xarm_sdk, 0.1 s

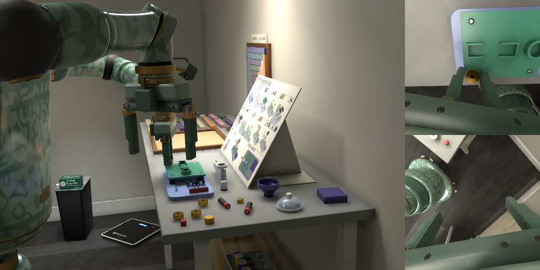R 444 -173 216, 0 0 -100, 89 -46 0, 110. L 406 323 57, 0 1 -100, -8 -100 -1, 28. Base. Camera 532 -935 414, -2 97 -22, 100 0 -5
right.set_servo_cartesian([444.4, -172.7, 216.2, 180.0, 0.3, 62.9])
right.set_gripper_position(850)
left.set_servo_cartesian([405.6, 322.6, 56.6, -179.2, -0.1, -4.8])
left.set_gripper_position(217)
base.move(0.0, 0.0, 0.0)

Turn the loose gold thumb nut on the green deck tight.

right.set_servo_cartesian([444.5, -172.8, 216.2, 180.0, 0.3, 62.9])
left.set_servo_cartesian([406.2, 322.8, 56.5, -179.6, -0.5, 25.0])
